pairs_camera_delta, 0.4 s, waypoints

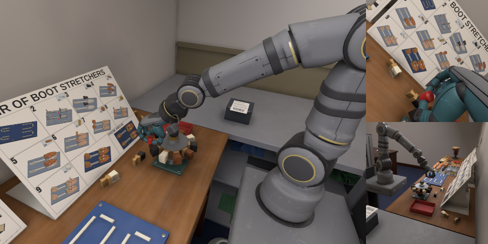R -96 62 568, -9 84 54, -91 -29 30, 5, tips 14 26 90, 16 49 91, 5 38 53. Base. Camera 486, 6 -85 -53

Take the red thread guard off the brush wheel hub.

position x=+30 y=+72 z=-14 rotation rx=-1.9 ry=+23.6 rz=+14.8 grip=-5 thumb thumb_x=+1 thumb_y=+9 thumb_z=-4 index index_x=+1 index_y=-8 index_z=-4 middle middle_x=+0 middle_y=+0 middle_z=+0 | base forward=+0 left=+0 turn_left=+0.0
